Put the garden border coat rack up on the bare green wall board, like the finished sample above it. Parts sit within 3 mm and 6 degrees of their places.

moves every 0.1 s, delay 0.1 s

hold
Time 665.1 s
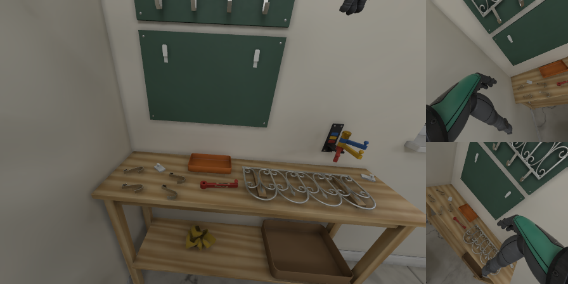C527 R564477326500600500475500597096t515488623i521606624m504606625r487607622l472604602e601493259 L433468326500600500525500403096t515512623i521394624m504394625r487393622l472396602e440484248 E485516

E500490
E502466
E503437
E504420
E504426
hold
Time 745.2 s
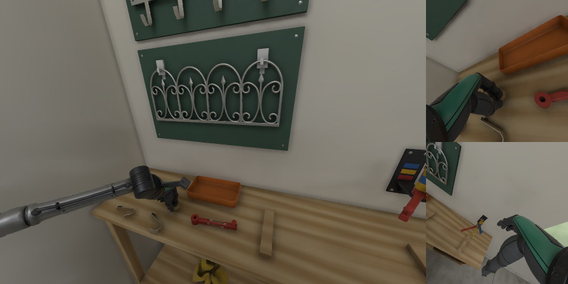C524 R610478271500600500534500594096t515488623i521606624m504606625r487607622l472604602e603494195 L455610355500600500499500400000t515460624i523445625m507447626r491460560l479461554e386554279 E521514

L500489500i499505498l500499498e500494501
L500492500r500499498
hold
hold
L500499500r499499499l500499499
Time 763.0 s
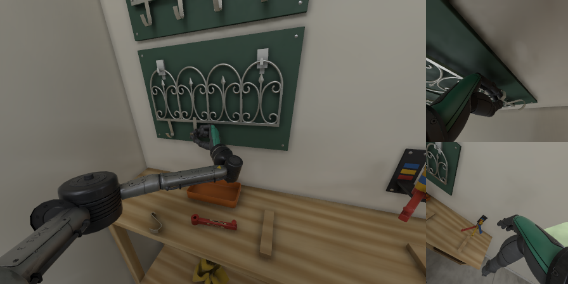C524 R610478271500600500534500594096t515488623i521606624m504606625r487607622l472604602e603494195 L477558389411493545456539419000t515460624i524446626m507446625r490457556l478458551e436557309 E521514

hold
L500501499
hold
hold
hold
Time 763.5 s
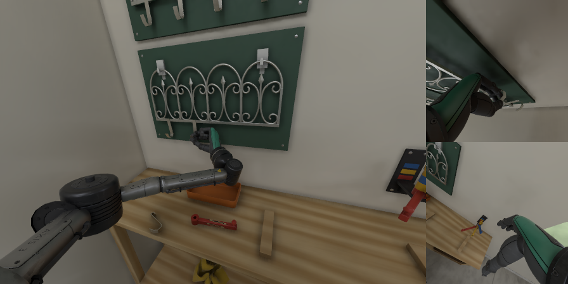C524 R610478271500600500534500594096t515488623i521606624m504606625r487607622l472604602e603494195 L477560389411493545457540419000t515460624i524446625m506447625r490457556l478458551e436558308 E521514

Lt500495498i499502499m500503498
Lt499500500i500501500m500501500
Lt500501500i500499500m500499500
Lt500502500i500498500m500498500
Lt500502500i500497500m500497500
Lt500503500i500497500m500497500
Lt500507500i500492500m500491500r500502503l500501503
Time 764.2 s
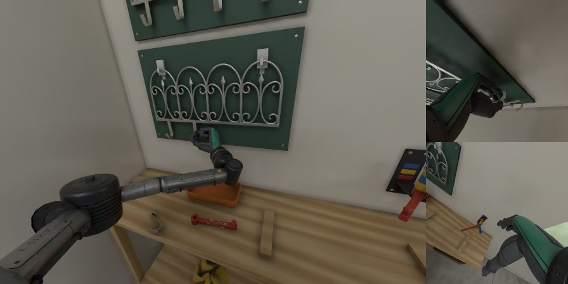C524 R610478271500600500534500594096t515488623i521606624m504606625r487607622l472604602e603494195 L477560389411493545457540419004t515463624i524444626m506445625r490457556l478458551e436558308 E521514

Lr500503504
Lr500502506l501502506
Lt500502500l500501503
hold
Lr500500502l500500502
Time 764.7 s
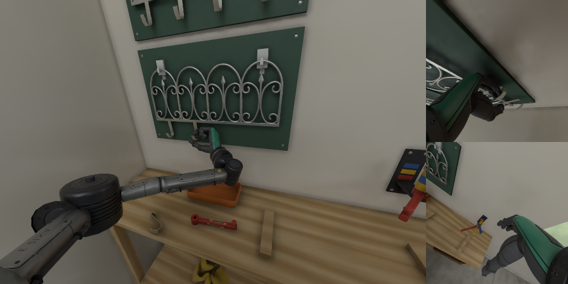C524 R610478271500600500534500594096t515488623i521606624m504606625r487607622l472604602e603494195 L477560389411493545457540419019t515469624i524436626m506436625r490460562l478460556e436558308 E521514

Lr500500502
Lr500500502
Lr500500502l501500502
L503500498r500500502
L509500495
L515501492500500499500e512498501
L517501491501499497500
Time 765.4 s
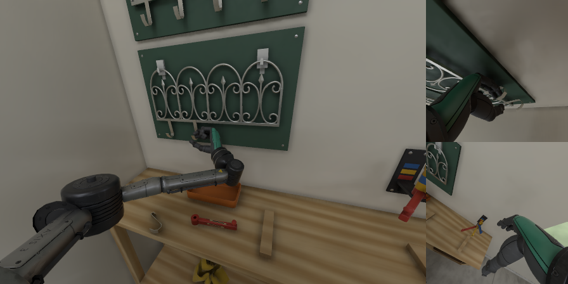C524 R610478271500600500534500594096t515488623i521606624m504606625r487607622l472604602e604494195 L478560388411493545457540419019t515470624i524436626m506436625r490460566l479460559e437558309 E521514

L511501489502498492500i500501500
L502505487502496485500t501496499i500503499m500503499r500500499
L487508486502495480500t500499501i500503500m500502500r500501500
L470513487502494477500t500498500i500502500m500501500
L456515488502493475500t501494498i499504499m500503499r500500498l500500499
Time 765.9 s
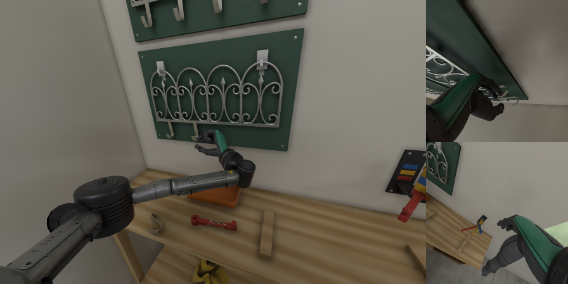C524 R610479271500600500534500594096t515488623i521606624m504606625r487607622l472604602e604494195 L481563383409509541469550419015t515468624i524438625m506437625r490460566l479460559e440560309 E521514

L449516490502492474500t500499500i500501500m500501500r500499500l500501500
L446517492502492475500t500495499i500503499m500503499r500499499e460506489
L446518494501492475500t499503502i500499501m500500501r500500501e460504487
L448519497500491475500t500499500i500501500m500501500e462503485
L450519499499491475500t500503501i500498501m500499501
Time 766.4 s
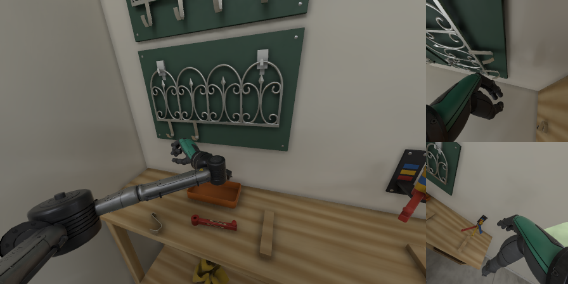C524 R610478271500600500534500594096t515488623i521606624m504606625r487607622l472604602e604494195 L456573377418548531504559419009t515464623i524441625m506440624r490459565l479461559e421564303 E521514

L452518500499491475500i500499500
L454518501499491476500
L457518503498491476500
L460519504497491476500
L462519505497491475500
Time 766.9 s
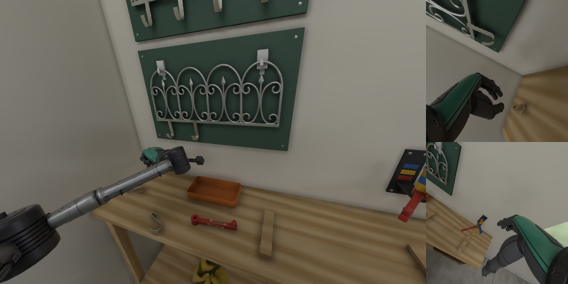C524 R610478271500600500534500594096t515488623i521606624m504606625r487607622l472604602e604494195 L433584377442580519540547422013t515467624i524440625m506439625r490460566l479461559e405565295 E521514

L464519507496491475500e481492487
L465518508496491476500
L467517508495491477500
L471516508496492480500
L477512507496494484500
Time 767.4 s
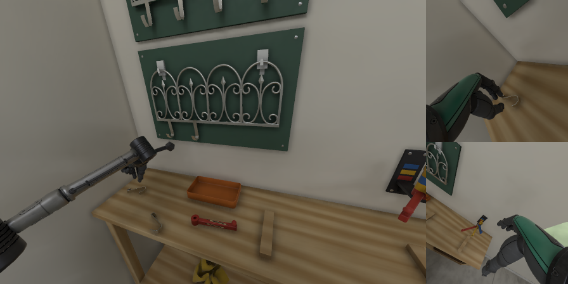C524 R610478271500600500534500594096t515488623i521606624m504606625r487607622l472604602e604494195 L416595380479598506567518428013t515467624i524439625m506439625r490460566l479461559e396562288 E521514

L483509505497496488500
L488506503498497492500
L492504502499498495500
hold
hold
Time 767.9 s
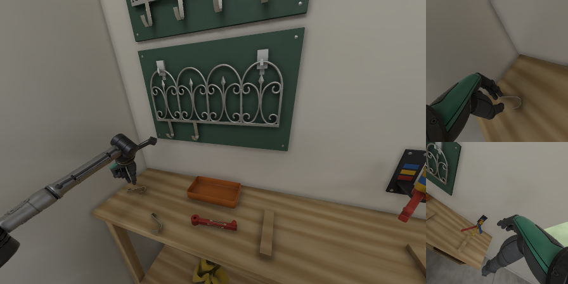C524 R610478271500600500534500594096t515488623i521606624m504606625r487607622l472604602e604494195 L408599383500600500574500433013t515467624i524439625m506439625r490460566l479461559e395562287 E521514

hold
hold
hold
L506507501
L512516502
L517524502
